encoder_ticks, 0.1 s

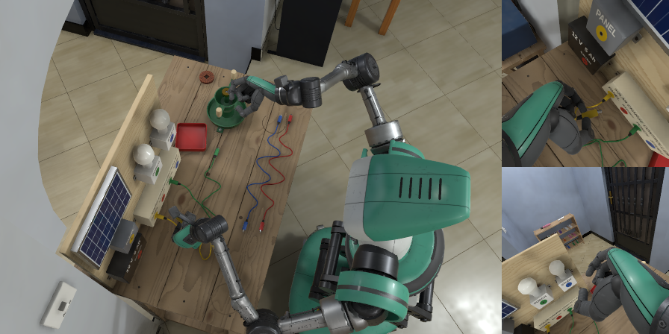R joints 140 48 -77 104 -110 88 -59, 578 -139 429, 61 53 -59, 66 -75 0, 13, tips 17 27 106, 17 66 107, 6 43 74, -10 40 65, -22 39 60. L joints 84 32 -40 95 52 -103 127, 649 130 166, 35 -66 -67, -35 -75 56, 2, tips 18 -34 106, 18 -56 108, 6 -45 63, -10 -43 56, -22 -42 51. Torso joints 144. Base. Camera 382 490 1423, 9 -42 -90, -96 -28 4
3635,2596,1174,3232,793,3049,1378,13,17,27,106,17,66,107,6,43,74,-10,40,65,-22,39,60,2999,2414,1588,3130,2639,877,3492,2,18,-34,106,18,-56,108,6,-45,63,-10,-43,56,-22,-42,51,144,0,0,2048

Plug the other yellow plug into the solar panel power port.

3637,2596,1174,3232,794,3051,1378,13,17,26,106,17,66,107,6,43,74,-10,40,65,-21,39,60,3062,2465,1571,3084,2709,835,3582,0,19,-40,103,20,-50,104,6,-45,63,-10,-43,56,-22,-42,51,143,0,0,2048
